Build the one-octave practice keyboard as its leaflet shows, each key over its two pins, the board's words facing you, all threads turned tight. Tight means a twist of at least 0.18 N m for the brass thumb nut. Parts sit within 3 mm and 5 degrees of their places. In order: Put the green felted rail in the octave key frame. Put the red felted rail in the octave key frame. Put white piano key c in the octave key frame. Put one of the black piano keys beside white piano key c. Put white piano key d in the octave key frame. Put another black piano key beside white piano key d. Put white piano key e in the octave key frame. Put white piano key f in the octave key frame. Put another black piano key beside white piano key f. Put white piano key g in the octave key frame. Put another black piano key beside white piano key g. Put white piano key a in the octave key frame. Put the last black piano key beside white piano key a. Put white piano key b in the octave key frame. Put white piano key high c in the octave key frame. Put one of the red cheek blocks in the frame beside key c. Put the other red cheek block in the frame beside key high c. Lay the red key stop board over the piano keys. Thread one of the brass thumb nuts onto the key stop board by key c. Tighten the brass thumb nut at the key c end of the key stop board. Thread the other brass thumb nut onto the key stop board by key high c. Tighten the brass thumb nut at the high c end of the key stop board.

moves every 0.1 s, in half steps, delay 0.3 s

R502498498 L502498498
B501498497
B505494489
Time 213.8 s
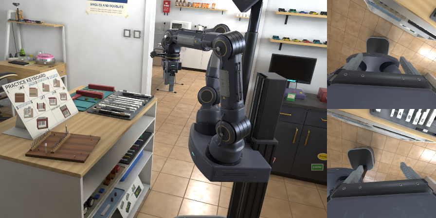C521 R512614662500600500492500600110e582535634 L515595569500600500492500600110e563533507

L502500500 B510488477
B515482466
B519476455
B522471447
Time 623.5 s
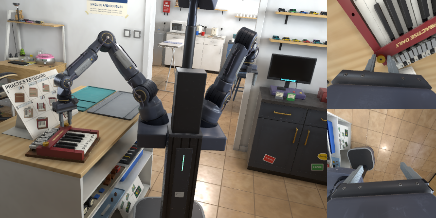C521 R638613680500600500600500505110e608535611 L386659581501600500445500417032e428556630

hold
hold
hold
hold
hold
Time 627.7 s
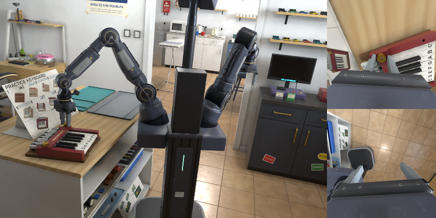C521 R638613680500600500600500505110e608535611 L386659581500600500586500448032e436547610

L502500500500418500500
L502500500500398500500
L500500500500396500500
L500500500500394500500
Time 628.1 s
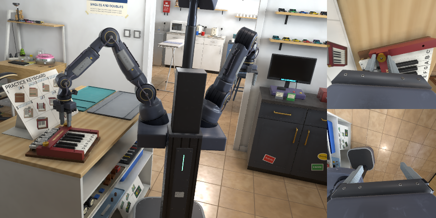C521 R638613680500600500600500505110e608535611 L386659581500600500599500487032e436547611

L500500500500394500500
L502498500500394500500
L502498500500394500500
L502498500500394500500
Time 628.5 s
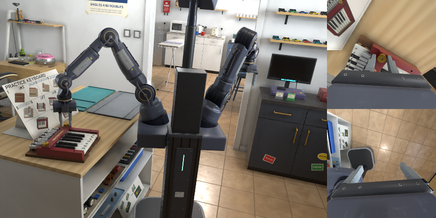C521 R638613680500600500600500505110e608535611 L386659581500600500585500553032e435548613

L500500500500396500500
L500500502500396500500
L500500500500394500500
L502498500500396500500
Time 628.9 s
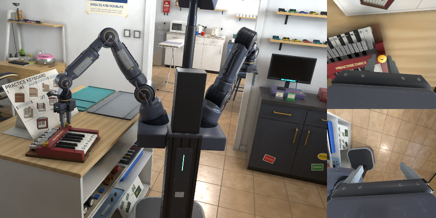C521 R639613680500600500600500505110e608535611 L386659581500600500523500597032e434549616

L502498500500396500500
L502500500500396500500
L500500500500396500500
L500500500500396500500
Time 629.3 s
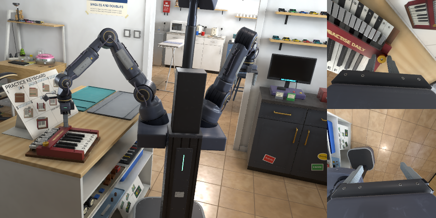C521 R638613680500600500600500505110e608535611 L386659581500600500447500585032e433550619

L500498500500394500500
L502498498500394500500
L502500500500402500500
L500500500500440502500
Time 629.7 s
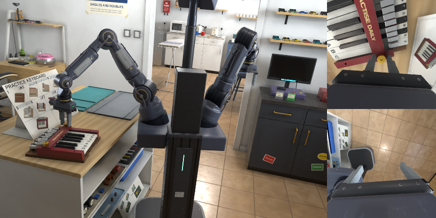C521 R638613680500600500600500505110e608535611 L386659581501600500401501513032e431552623

L500498500500480502500
hold
L502500498500500500468
hold
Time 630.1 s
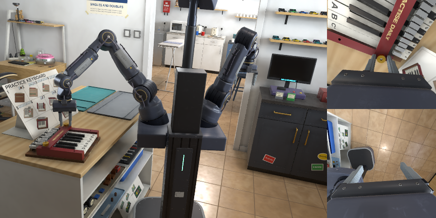C521 R638613680500600500600500505110e608535611 L386659581500600500403500475032e430553625

hold
L500498500
hold
hold
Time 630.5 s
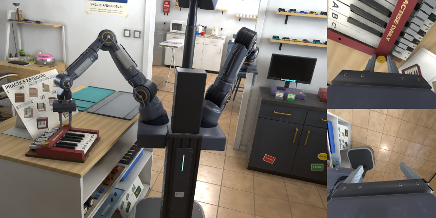C521 R638613680500600500600500505110e608535611 L386659581500600500403500476024e430553625

L500498500500508500500
L500498500500538500500
L500498500500572500500
L500498500500588500500
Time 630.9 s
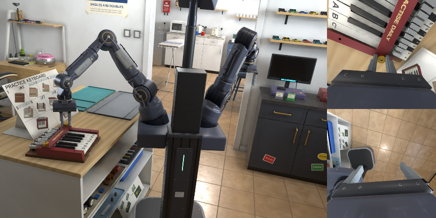C521 R639613680500600500600500505110e608535611 L386659581500600500402500478023e430553625

L500498500500590500500
L500498500500590500500
L502498500500592500500
L502498500500590500500
